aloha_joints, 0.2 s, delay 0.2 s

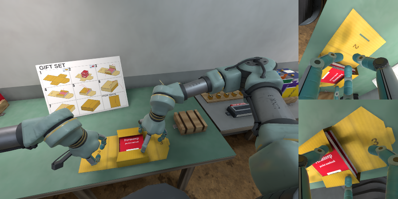R joints 99 48 -112 123 -117 72 40, 430 -173 47, 10 20 -98, -95 -27 -15, 93, tips 0 -54 147, 47 28 146, -47 28 146. L joints 87 27 -93 122 -139 95 122, 444 35 72, 25 -18 -95, 59 81 0, 23, tips 0 19 146, 18 -10 147, -17 -10 147. Torso joints 356. Base. Camera 104 -36 553, 72 -31 -62, -40 -92 0
[1.519, 0.474, -1.620, 2.137, -2.422, 1.656, 2.136, 0.16, 0.000, 0.019, 0.146, 0.018, -0.010, 0.147, -0.017, -0.010, 0.147, 1.720, 0.833, -1.954, 2.155, -2.045, 1.262, 0.699, 0.66, 0.000, -0.054, 0.147, 0.047, 0.028, 0.146, -0.047, 0.028, 0.146, 0.356, 0.000, 0.000, 0.000]

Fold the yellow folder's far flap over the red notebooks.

[1.518, 0.551, -1.588, 2.018, -2.272, 1.705, 2.089, 0.16, 0.000, 0.019, 0.146, 0.017, -0.010, 0.147, -0.017, -0.010, 0.147, 1.717, 0.827, -1.959, 2.156, -2.060, 1.264, 0.710, 0.66, 0.000, -0.054, 0.146, 0.047, 0.028, 0.146, -0.047, 0.027, 0.147, 0.356, 0.000, 0.000, 0.000]
